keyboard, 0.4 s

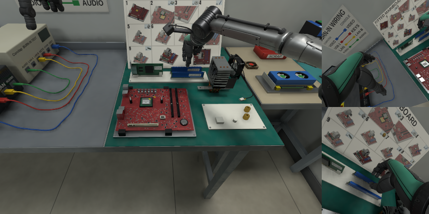R 108 330 580, 0 100 10, -1 -10 99, 22, tips 14 28 125, 24 65 126, 6 65 125, -10 40 66, -21 39 60. L -243 104 376, 0 100 0, 2 0 -100, 96, tips 15 12 123, 21 -106 124, 4 -106 125, -13 -107 122, -28 -104 102. Base. Camera 402, 0 72 70, 100 -1 0

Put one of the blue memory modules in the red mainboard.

R> d1 f11 w2 k1 q1
